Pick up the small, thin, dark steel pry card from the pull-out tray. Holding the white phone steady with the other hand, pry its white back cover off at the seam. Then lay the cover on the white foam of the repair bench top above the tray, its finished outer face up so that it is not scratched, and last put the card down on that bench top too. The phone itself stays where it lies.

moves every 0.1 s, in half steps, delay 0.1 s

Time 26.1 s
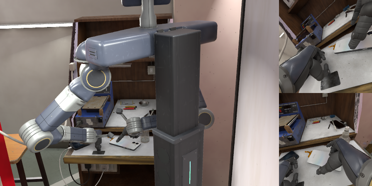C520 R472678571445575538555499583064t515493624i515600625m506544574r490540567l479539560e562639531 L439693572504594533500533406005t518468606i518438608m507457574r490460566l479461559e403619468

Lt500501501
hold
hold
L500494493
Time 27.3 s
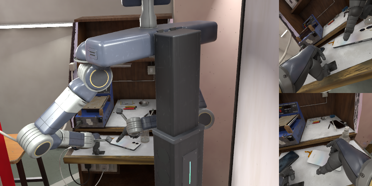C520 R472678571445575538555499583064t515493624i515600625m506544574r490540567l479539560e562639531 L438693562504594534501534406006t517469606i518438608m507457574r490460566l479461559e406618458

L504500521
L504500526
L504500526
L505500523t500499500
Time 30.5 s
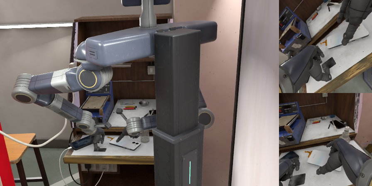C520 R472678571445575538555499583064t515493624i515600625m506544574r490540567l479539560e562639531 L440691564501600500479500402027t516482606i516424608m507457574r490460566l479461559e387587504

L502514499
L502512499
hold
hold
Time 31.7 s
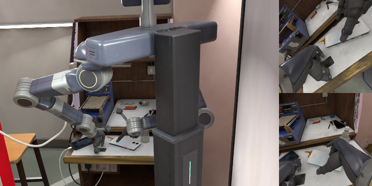C520 R472678571445575538555499583064t515493624i515600625m506544574r490540567l479539560e562639531 L440694564501600500479500402027t516482606i516424608m507457574r490460566l479461559e387591503

hold
L502502499
L502506499
L502508499
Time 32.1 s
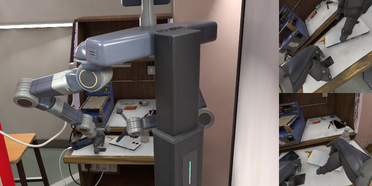C520 R472678571445575538555499583064t515493624i515600625m506544574r490540567l479539560e562639531 L440695564501600500479500402027t516482606i516424608m507457574r490460566l479461559e388591503

L502508499
L502508499
Lt500496500i500504501
hold
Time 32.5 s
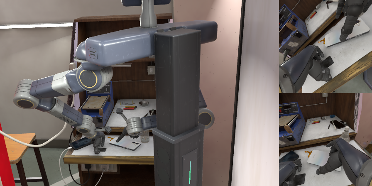C520 R472678571445575538555499583064t515493624i515600625m506544574r490540567l479539560e562639531 L440695564501600500479500402026t516482606i516424607m507457574r490460566l479461559e388592502

hold
L501506494498500501500t501497500i501505500
L501506494
hold
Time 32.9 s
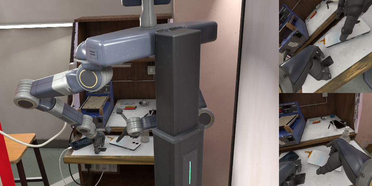C520 R472678571445575538555499583064t515493624i515600625m506544574r490540567l479539560e562639531 L440695564501600500479500402021t516478606i517428607m507457574r490460566l479461559e388592502

L501506497t500503500i500504501
L501508497i500504501
Lt500503501
Lt500503501i500504501
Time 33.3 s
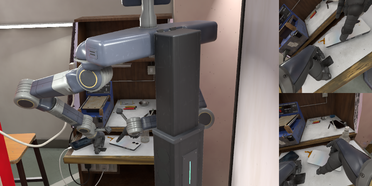C520 R472678571445575538555499583064t515493624i515600625m506544574r490540567l479539560e562639531 L440695565501600500479500402020t516479606i517432607m507457574r490460566l479461559e388592503

Li500504501
Li500504501
Li500504501
Li500504501
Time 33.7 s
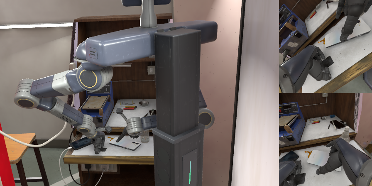C520 R472678571445575538555499583064t515493624i515600625m506544574r490540567l479539560e562639531 L440695565501600500479500402019t516480606i518435607m507457574r490460566l479461559e388592503

hold
L500508493t500499500i500501500m500500499
Lm500500497r500500497l500500498
Lt500497500i500501500
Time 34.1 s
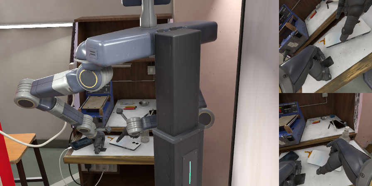C520 R472678571445575538555499583064t515493624i515600625m506544574r490540567l479539560e562639531 L440695565501600500479500402019t516480606i518435607m507457573r490460566l479461559e388592503

Li500502500m500500497r500500497l500500497
Lm500500497r500500497
hold
L500508496t501500500m500499498r500499498l500499498
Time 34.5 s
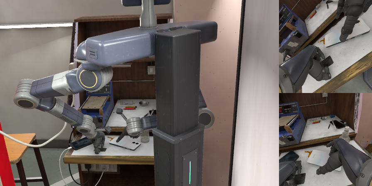C520 R472678571445575538555499583064t515493624i515600625m506544574r490540567l479539560e562639531 L440695564501600500479500402018t516478606i517433607m507457569r490460562l478461556e388592503

L499508491500492500500
L499506487498484501500l501499500
L498506482499478503500t501501500m500500501r500499501l501500501
L499506479501476502500
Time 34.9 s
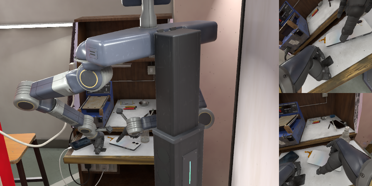C520 R472678571445575538555499583064t515493624i515600625m506544574r490540567l479539560e562639531 L440695563500600500487500401019t516478606i517433607m507456568r490459561l479460555e388593501

L498506482500476500500t500501500r500500501
L499504484498480501500m500500501
L498504489498488501500i500502501r500500501l500501501
hold
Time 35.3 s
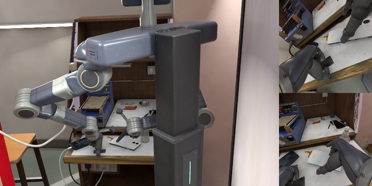C520 R472678571445575538555499583064t515493624i515600625m506544574r490540567l479539560e562639531 L440695560500600500502500400019t516479606i518434607m507456570r490459562l479460556e389599495

Lm500500501
hold
hold
L501500497
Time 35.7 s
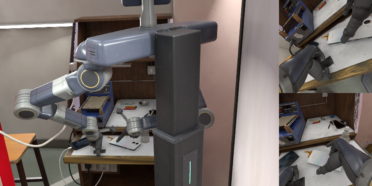C520 R472678571445575538555499583064t515493624i515600625m506544574r490540567l479539560e562639531 L440695560500600500503500400019t516480606i518435607m507456571r490459563l479461557e389599494

L501494497
L500488493m500500501r500500501l500500501
L501486487
L499490472503500501500e494492475
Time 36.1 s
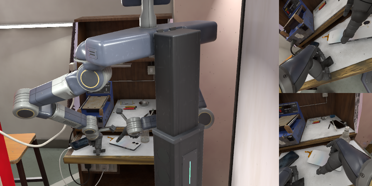C520 R472678571445575538555499583064t515493624i515600625m506544574r490540567l479539560e562639531 L439693559500600500503499400019t516480606i517435608m507456571r490459563l478461557e388598493

L497496457i500501499e495496458
L496502455e499504449
L498506463502500499500e507516439
L499510477e511522446
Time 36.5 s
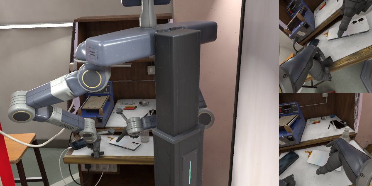C520 R472678571445575538555499583064t515493624i515600625m506544574r490540567l479539560e562639531 L438693550500600501503501400019t516480606i517435608m507456571r490459564l478461558e388599482

L501510490e511520465
L501506497e507512484
hold
hold
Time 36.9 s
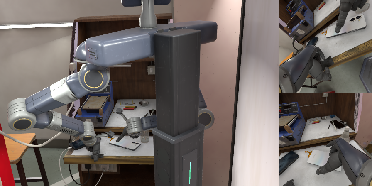C520 R472678571445575538555499583064t515493624i515600625m506544574r490540567l479539560e562639531 L438695549500600502503502400019t516480606i518436607m507456571r490459564l478461558e390602477

L502500499
Lt501495500i501504500m500500503r500501502l501500502
hold
Lt500499500i500501500m500500502
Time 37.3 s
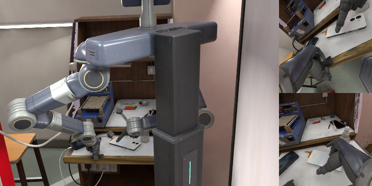C520 R472678571445575538555499583064t515493624i515600625m506544574r490540567l479539560e562639531 L438695549500600502503502400017t517478606i518436608m507456573r490460565l479461559e390602477

Lt500499499i500504498m500500498r500500498l500500498
Lm500500497r500500497
Lt500498499m500500497
Lm500500497r500500497l501500497
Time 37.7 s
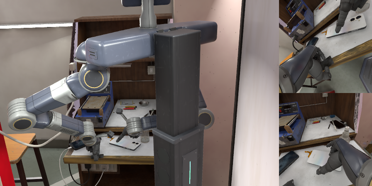C520 R472678571445575538555499583064t515493624i515600625m506544574r490540567l479539560e562639531 L438695549500600501503501400017t517478606i518436608m507456572r490460563l479461557e390602477

R502500499 L502498499m500500497r500500497
R504508502499498498500 L503492501m500500497
R504518507495498496500 L503486505m500500497r500499498l500499498
R505526508494498494500 L506482520500496500500
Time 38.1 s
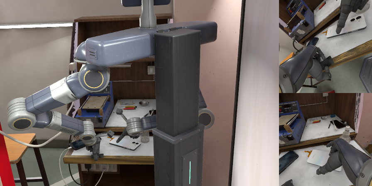C520 R472680571446575537555499584064t515493624i515600625m506544574r490540567l479539560e562639531 L438694549500600501503501400017t517477607i517435608m507456568r491460560l479461555e389602477

R506530510494496494500 L506482536500494500500
R506528510494496494500 L507486552500492500500m500500499r499499499l500499499
R504522507497496495500 L507492564501490502500
R503510505498498497500 L511494566501490502500
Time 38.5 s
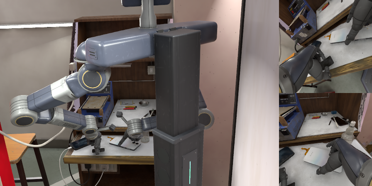C520 R473687573448580532552500585064t515493624i515600625m506544574r490540567l479539560e562639530 L439691560500600502509501400017t517477607i517435608m507456566r490459559l479459553e390603487

R503502501 L511496562500492500500e511510559
L508500554500494500500e511506555
L507504548
L506504539
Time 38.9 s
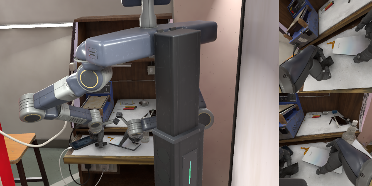C520 R473687574449580531552500585064t515493624i515600625m506544574r490540567l479539560e562639530 L441691571500600501514501401017t517477607i517435608m507456566r490459559l478459553e391604496

L504502528
L502502515
hold
hold
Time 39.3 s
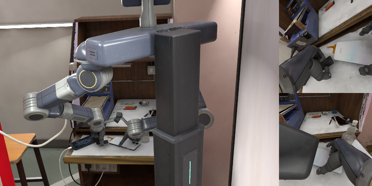C520 R473687574449580531552500585064t515493624i515600625m506544574r490540567l479539560e562639530 L441691577500600501514501401017t517477607i517435608m507456566r490459559l478459553e393605502

hold
R500506500t500501500i500499500
R500510500
R497512499
